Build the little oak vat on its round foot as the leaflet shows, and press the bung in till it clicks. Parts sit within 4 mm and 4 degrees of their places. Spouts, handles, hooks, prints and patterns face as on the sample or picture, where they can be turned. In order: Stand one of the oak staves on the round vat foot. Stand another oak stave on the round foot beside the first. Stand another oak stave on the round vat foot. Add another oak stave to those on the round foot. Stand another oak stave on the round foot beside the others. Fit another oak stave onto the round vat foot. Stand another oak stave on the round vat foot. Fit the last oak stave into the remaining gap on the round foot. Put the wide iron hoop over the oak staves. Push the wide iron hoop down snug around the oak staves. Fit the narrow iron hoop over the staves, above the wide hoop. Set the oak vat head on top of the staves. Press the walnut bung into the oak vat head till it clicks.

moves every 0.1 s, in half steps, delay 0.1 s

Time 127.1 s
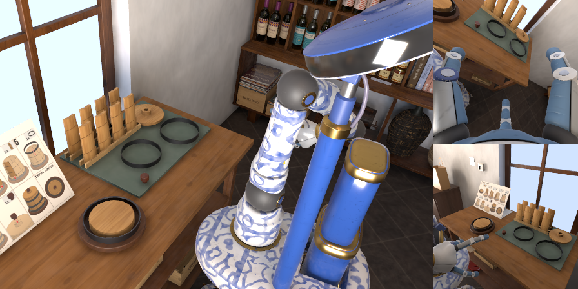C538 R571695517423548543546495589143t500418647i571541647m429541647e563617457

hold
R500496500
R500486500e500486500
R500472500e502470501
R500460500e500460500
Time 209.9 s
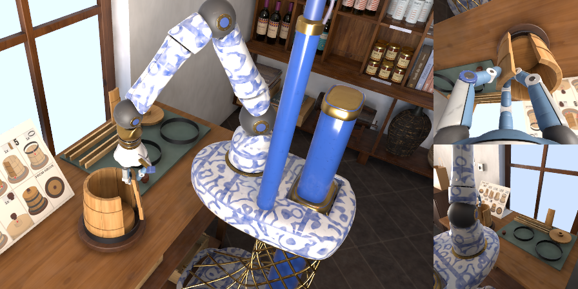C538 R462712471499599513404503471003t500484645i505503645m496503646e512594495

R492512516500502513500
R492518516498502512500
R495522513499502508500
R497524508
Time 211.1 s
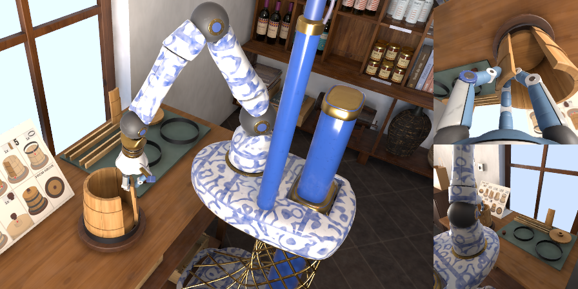C538 R460722475492599513404495473004t500483645i505503646m496504646e508596493

hold
Rt500518491i479488483m522486483
Rt500501500i499500500m501500500
R499502502t500499500i501500500m499500500
Rt500499500i501500500m499500500
R499500502t500498499i501500499m499500499
Rt500498499i501500499m498500499
R500496500t500491500i510506500m489505500
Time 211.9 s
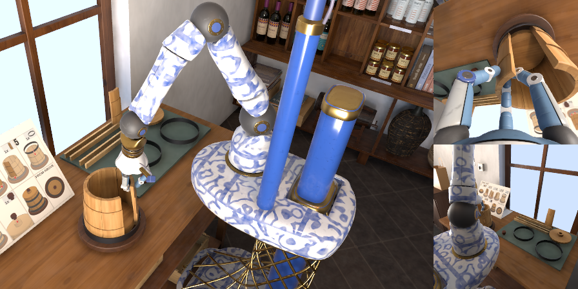C538 R460722475492599513404496473009t500480646i508505646m494505647e508596493

R500492500t500483500i516509500m482509500
R500476500t500485501i516509501m483509501
R500460500t500493501
R499446504t500501500
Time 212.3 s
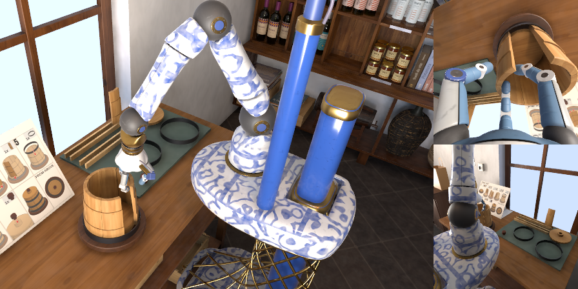C538 R460720475491599513404495473038t500466646i520512646m480512646e510595494

R495442513500502500500t500505500m498501500
R489460536500506500500t500505500
R483480560500510500500
R474494584500514500500
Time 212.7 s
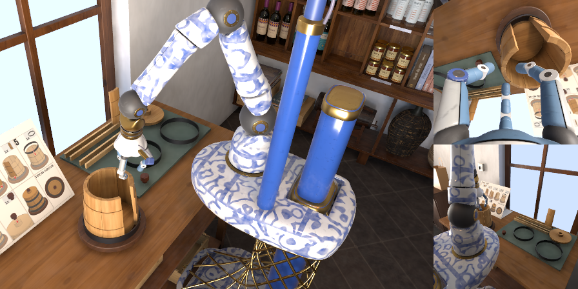C538 R458709480492599513403495476044t500469646i525515647m475515647e517591497

R469500602499518502500
R468502612499520502500
R466502615501518503500
R467504614501518503500
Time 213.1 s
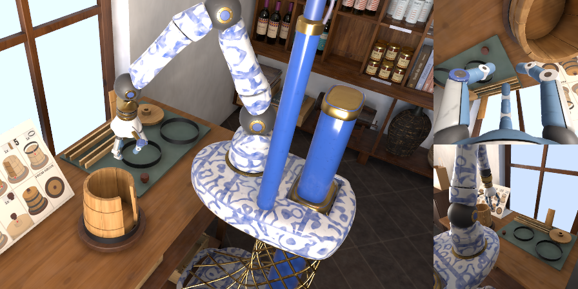C538 R451709502493599513401494489043t500470646i525515647m475515647e516592504

R465504613501520503500
R465502613501520503500
R467502614501518503500
R468502612501518503500
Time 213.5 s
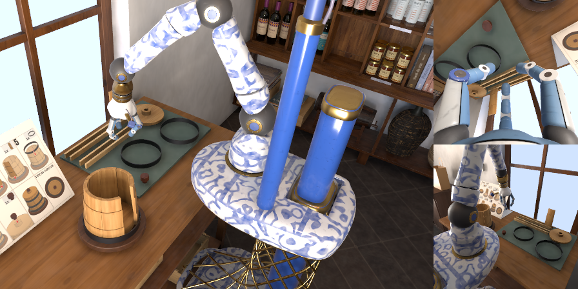C538 R445709524493599514400493501043t500470646i525515647m475515647e511595512

R468502612503518503500
R468504612503518503500
R466504611501518504500
R465502613501518504500
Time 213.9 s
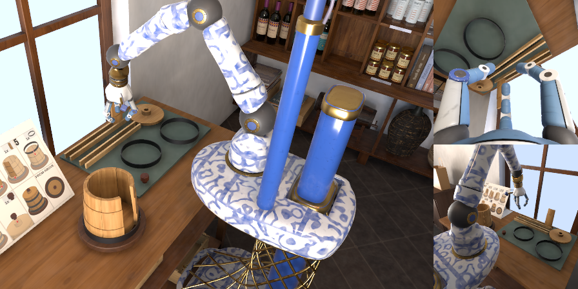C538 R436710551494599515402491516043t500470646i525515647m475515647e505601521

R468502612503518503500
R468502612503520503500
R467502609501520503500
R466502611501518503500
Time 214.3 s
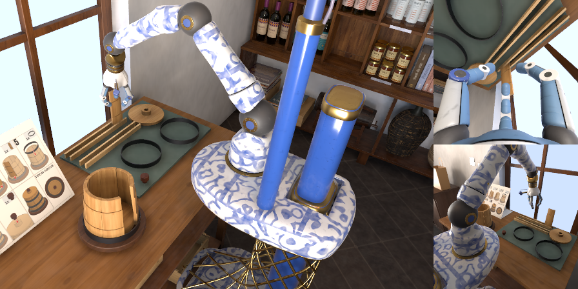C538 R429711576495599516405490531043t500470646i525515647m475515647e498610533

R466504611503518503500
R465504607503518503500
R466506598503516503500
R474516576503510503500
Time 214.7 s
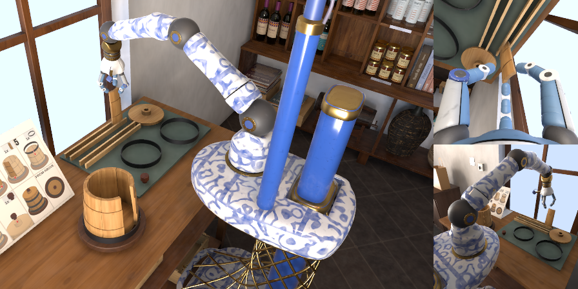C538 R422712599496598517410489543043t500470646i525515647m475515647e491627544

R483524553
R490518526501502503500
R495510509
R499502502
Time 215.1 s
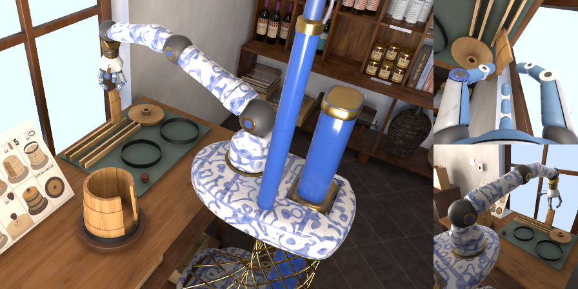C538 R418716609495598518412488546043t500470646i525515647m475515647e487643551

R500500500
hold
hold
R498506499t500504500i495497500m505497500
R498514499502500501500
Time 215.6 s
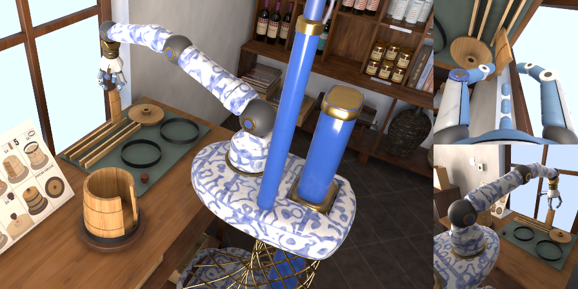C538 R418716609495598518412487546043t500470646i525515647m475515647e487644551

R498522499t500504500
R500528500t500504501i495497500m505497500
R500530500t500504500i495497500m505497500
R500526500t500505500i495497500m505497500
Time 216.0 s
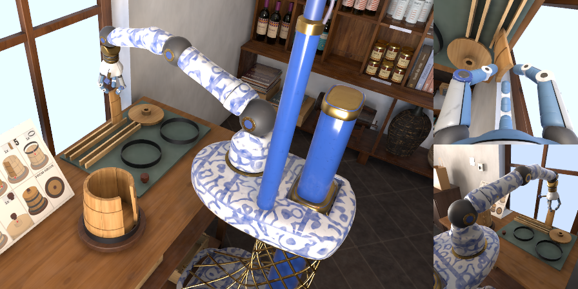C538 R418721609495598519412487546031t500476647i519511647m481511647e487645551

R501514498t500506500i495497500m505497500
R503506499t500505500i495497500m505497500
R503502499t500505500i495497500m505497500
R503500499t500501500i495497500m505497500
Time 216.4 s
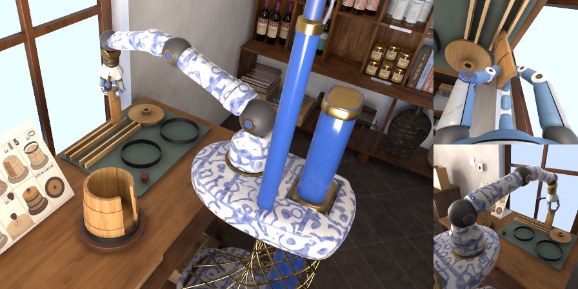C538 R418724609495598519412486546020t500481647i514508647m485509647e486646551

Ri495497499m505496499
Ri494496499m506496499
Ri494496499m506496499
Ri499499499
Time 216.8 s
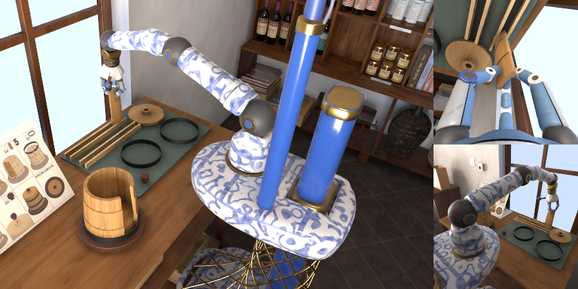C538 R419724609495598519412486546011t500481647i509506647m491506647e486645551

Rt500503499i498498499m502498499
Rt500516493i483489488m517489488
R500498500t500529483i469481472m530481471
R500480500t500536474i462478458m537477457
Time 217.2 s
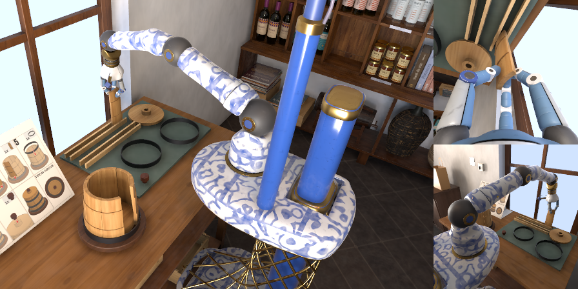C538 R419724609495598519412487546006t500482647i506504646m495504646e486645551

R500458500t500535475i464479460m536478459
R502438494i464479461m535478460
R507432488t500533477
R517450466i464479461
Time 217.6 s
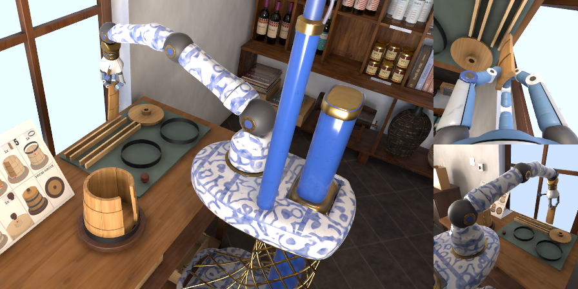C538 R419714608495598519412487546003t500484646i505503645m496503645e487641550

R530474441498500499500
R543488418497500497500e537406462
R553494402
R558498393497500497500
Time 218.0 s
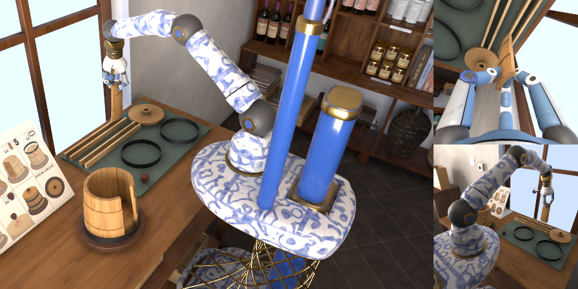C538 R425709597495598518412487546003t500484646i505503645m496503645e493623543

R556500393498500495500
R554500392498502495500
R554500392495502496500
R556500393495500496500
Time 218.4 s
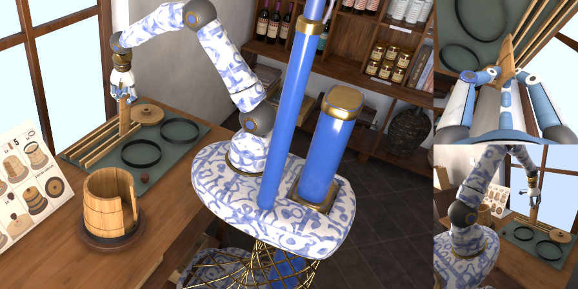C538 R437709574497598518412489546003t500484646i505503645m496503645e502606531

R555500395496500494500
R553500396
R554500394498500495500
R554500392498500495500
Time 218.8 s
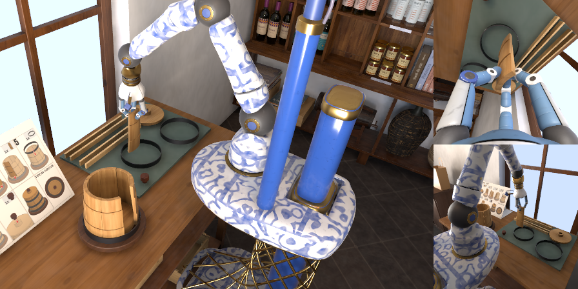C538 R451709548499599516412492547003t500484646i505503645m496503645e510597519

R554500394495500496500
R554500392495500496500
R554498392
R554498392498500495500
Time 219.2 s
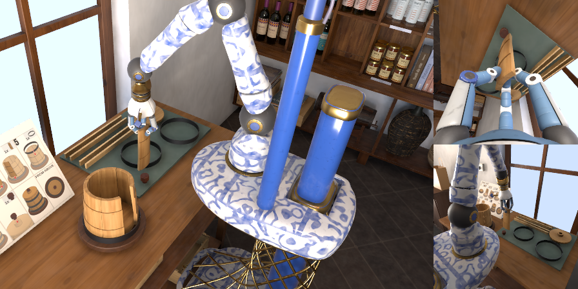C538 R463709524501599515412494546003t500484646i505503645m496503645e519591510

R552500393496502494500
R553500389
R553500389498500495500
R547500389498500495500
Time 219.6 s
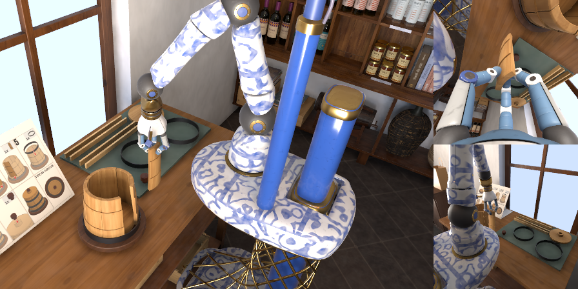C538 R474709504503599514412496547003t500484646i505503645m496503645e527588502

R535500385495500496500
R515500382495500496500
R496500382496500494500
R479500388
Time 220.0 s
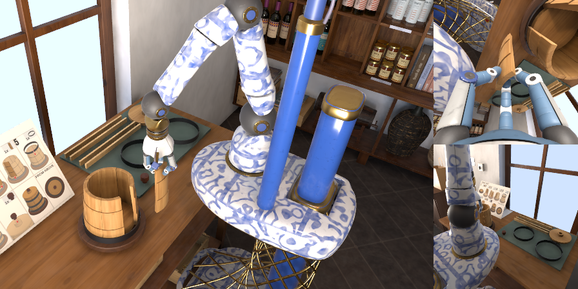C538 R482709477506599513412499547003t500484646i505503645m496503645e528587496

R468500401497500497500
R458502434
R448508466496500499500
R443510492496500499500
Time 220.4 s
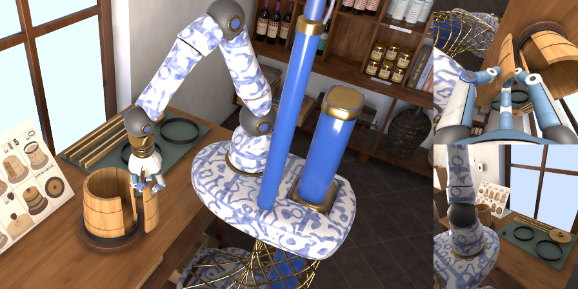C538 R475710459508599512412502547003t500484646i505503645m496503645e517592490

R445510504
R464508506
R483504505
hold
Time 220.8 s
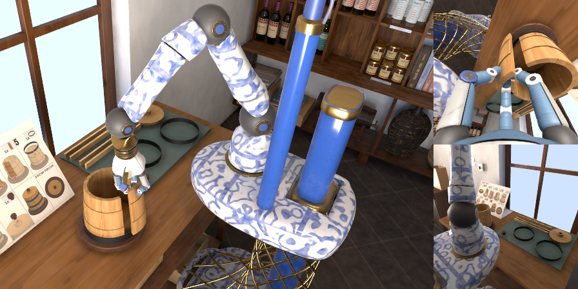C538 R465712459509599510412503547003t500484646i505503645m496503645e509596489

hold
R500498500
hold
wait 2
R489504507504500501500
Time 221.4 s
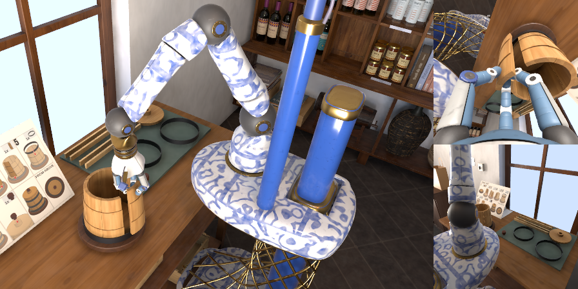C538 R465712460509599510412503547003t500484646i505503645m496503645e509596489

R476508513507502505500
R474508514
R476506513
R486512508
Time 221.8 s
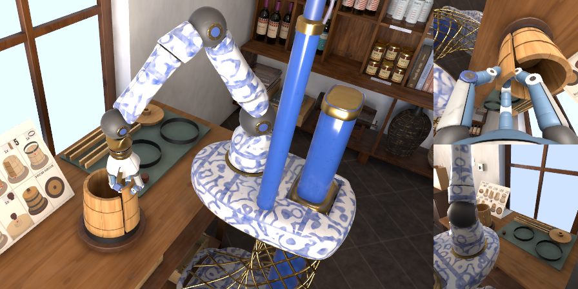C538 R461713462507599513412500548003t500484646i505503645m496503645e507598488

R497518503
R500524500
R500526500
R500524500
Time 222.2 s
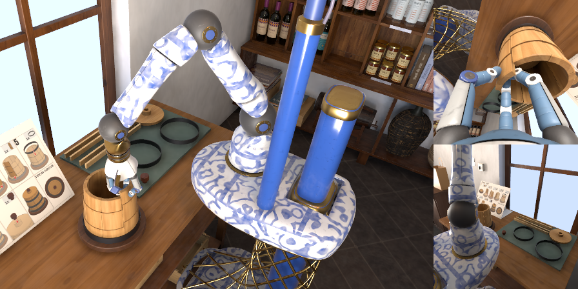C538 R459717463507599513412500548003t500484646i505503645m496503645e504600488

R500520500
R500514500
R502510501
R500506500
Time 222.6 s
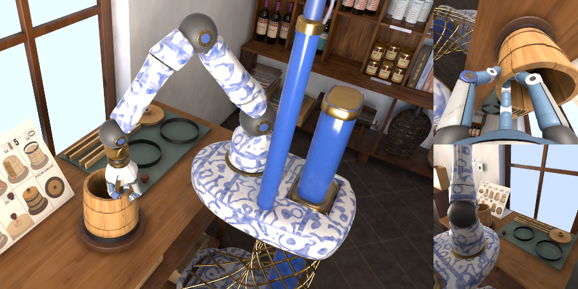C538 R459722463507599513412500548003t500484646i505503645m496503645e502602487

hold
hold
hold
R502502501t500518490i479487483m521487483
Rt500501500i499500500m501500500
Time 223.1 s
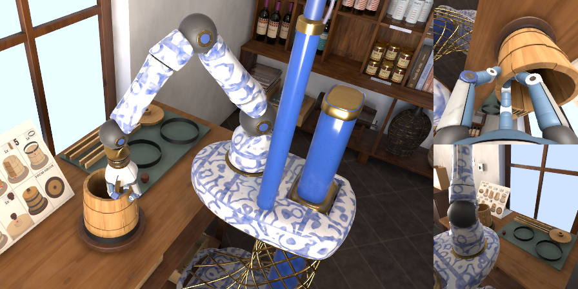C538 R459722463507599513412500548003t500484646i505503645m496503645e501602487

Rt500499500i501500500m499500500
R502500501t500499500i501501500m499501500
Rt500499499i501500499m499500499
R500498500t500498499i501500499m499500499
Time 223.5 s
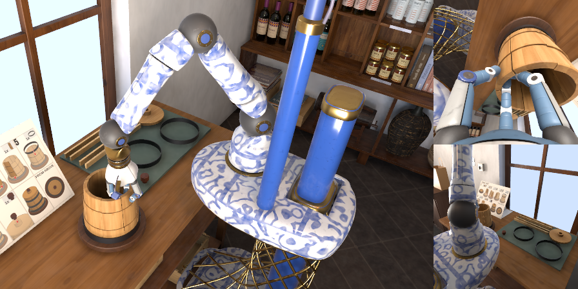C538 R459722463507599513412500548009t500481646i507505646m493505646e502602487

R500496500t500491500i511506500m489506500
R500492500t500483500i516509501m483509501
R499478502t500481500i521511501m479511501
R499460502t500482500i520511501m479511501
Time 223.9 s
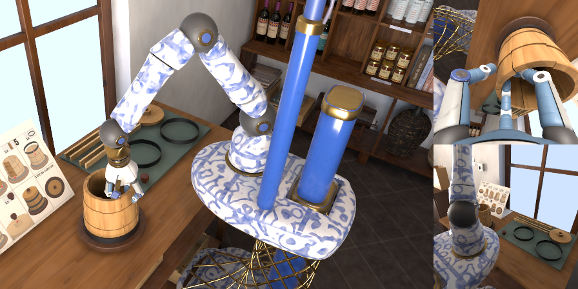C538 R459721463507599513412500548025t500473646i514509645m486509645e502601487

R500446506t500483501i519511501m481511501
R499440515t500483500i518510500m482510500
R500456536t500482500i518510500m482510500
R499476561500500500500t500482500i517510500m482510500
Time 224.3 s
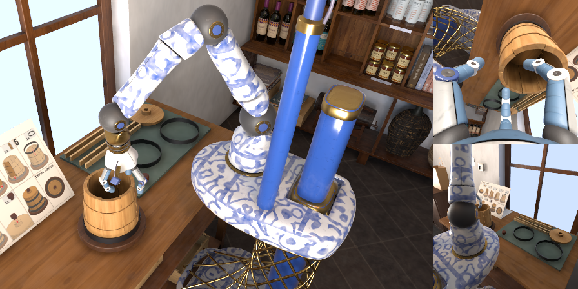C538 R459709465506599513412499547080t500448647i539523647m461523647e508597490

R499488589497500501500t500482500i517510500m483510500
R500492606t500484501i517510500m483510500
R501494615497500501500t500484500i517510500m484509500
R502496616i514508500m486508500
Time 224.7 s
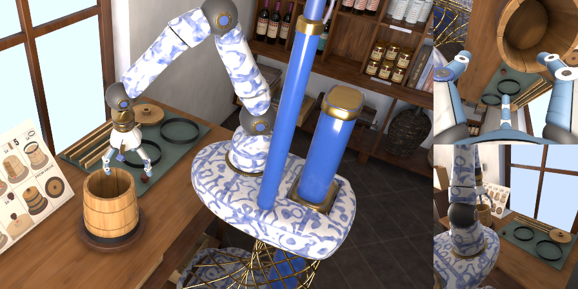C538 R459707485506599511412500547126t500426647i560535647m440535647e514593497

R507502615497500501500t500494499m492505499
R509508616
R516516614499500502500
R522522610499500502500
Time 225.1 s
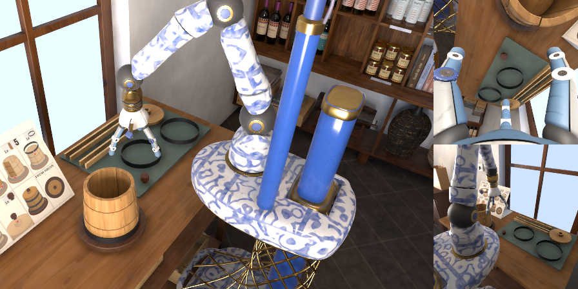C538 R460708507505600509412500547143t500418647i571541647m429541647e517591506

R527530606497500501500t500501500
R532538605
R533542602499500502500
R534540600499500502500e495516556
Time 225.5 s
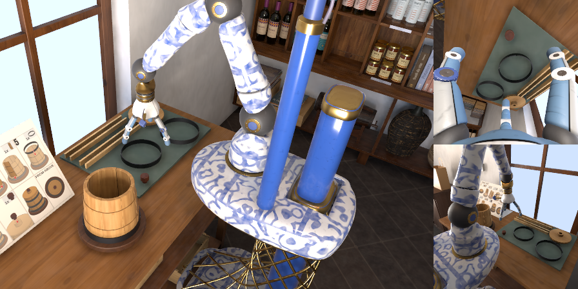C538 R465714531504600506412500547143t500418646i571541647m429541646e517592514

R535540602499500502500
R535542602499500502500
R535542602497500501500
R534542604497500501500
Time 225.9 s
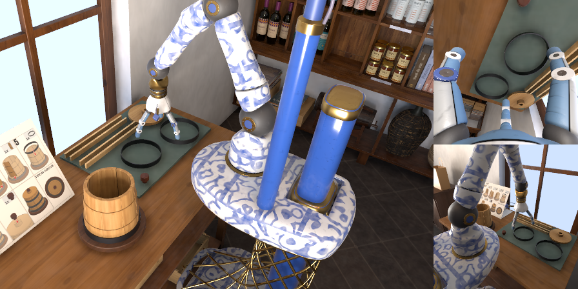C538 R473725555502600504412500547143t500418646i571541647m429541646e515596527

R536542605
R537542603499500502500
R536540600499500502500
R536540600499500502500
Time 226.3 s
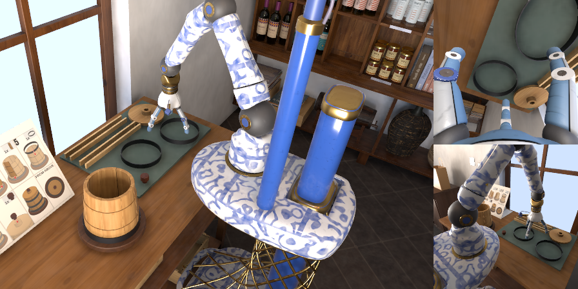C538 R480734578501600502412500547143t500418646i571541647m429541646e516604543

R534540600497500501500
R531540590
R523538570
R513534547
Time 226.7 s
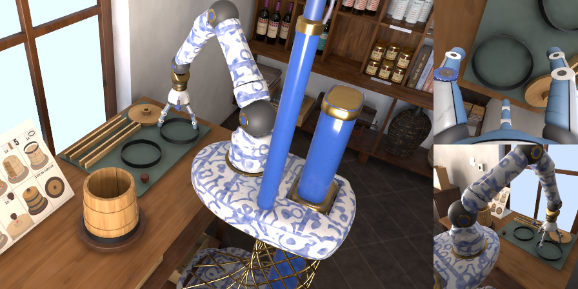C538 R487743598501600500412501547143t500418646i571541647m429541646e519615559

R506522525
R503510510
R499502502
hold
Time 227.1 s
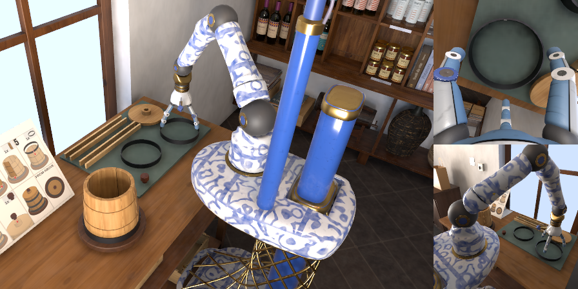C538 R489747603501600500412501547143t500418646i571541647m429541646e520620564

hold
R500498500499500502500
hold
R500500500
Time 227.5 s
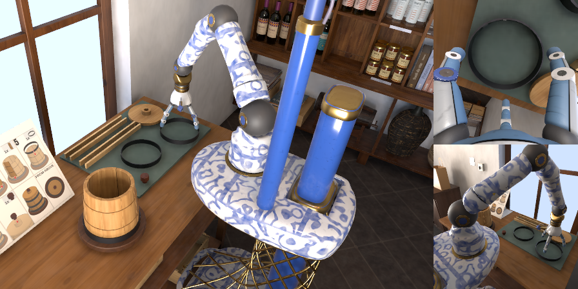C538 R488747603500600500412500547143t500418646i571541647m429541646e520620564

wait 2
Rt500498500i501501499m498501500
Rt500491495i508504495m492504496
Rt500481489i516509489m484509490
Rt500477483i521512484m479512484
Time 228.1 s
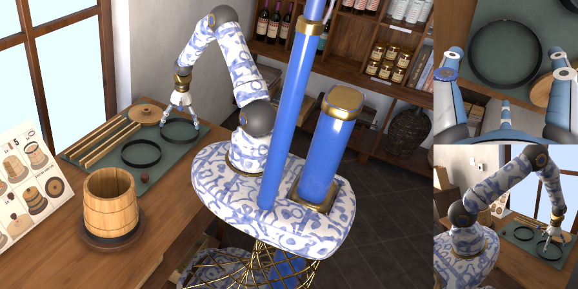C538 R488747603500600500412500547143t500416646i573542646m427543646e520620564

Rt500481484i518511485m482510485
Rt500489490
hold
hold
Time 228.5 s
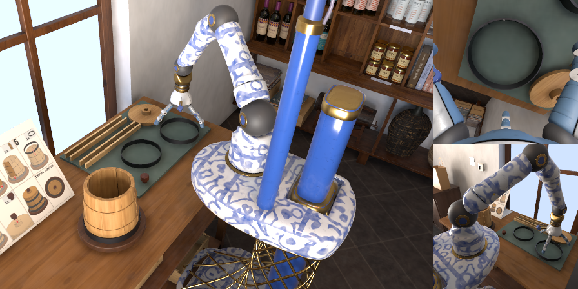C538 R488747603500600500412500547143t500392627i594555630m406554630e520620564

hold
R501514496t500505504i495497503m505497503
R502528494
R501536496i495497503m505497503
R502538501t500505504i495497504m505497504
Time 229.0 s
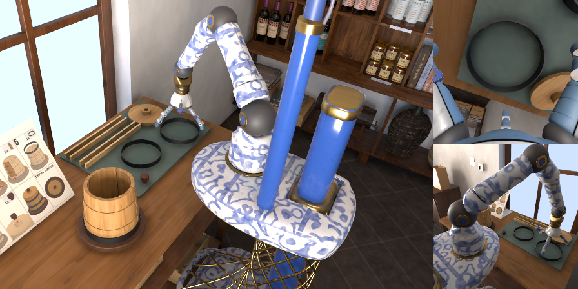C538 R489749603500600500412500547143t500393629i592553631m409552632e520622565

R502536501t500506505i495497504m505497504
R500530500
R500520500t500505504i497498503m505497504
R500512500t500505504i495497504m504498504
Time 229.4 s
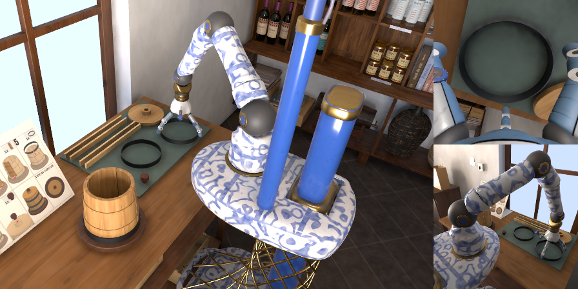C538 R489757603500600500412500547143t500399634i585550636m415549636e518627567

Rt500505504i495497504m504498504
R500502500t500505503i495497504m504498503
Rt500505503i495497503m507496504
Rt500505503i498499501m503499501
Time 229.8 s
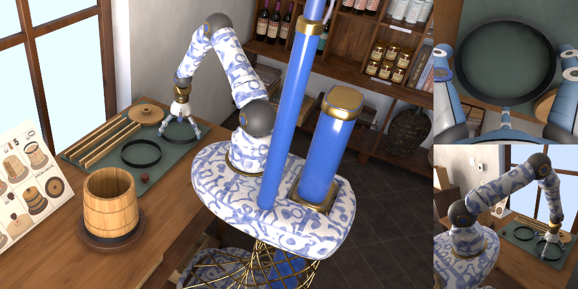C538 R489759603500600500412500547143t500405639i581547640m419547640e517629568

Ri499500500m502499501
Rt500505502i490494505m511494505
Rt500520507i469482511m532481511
Rt500535509i448470509m552470509
Rt500540509i443468506m558467506
hold
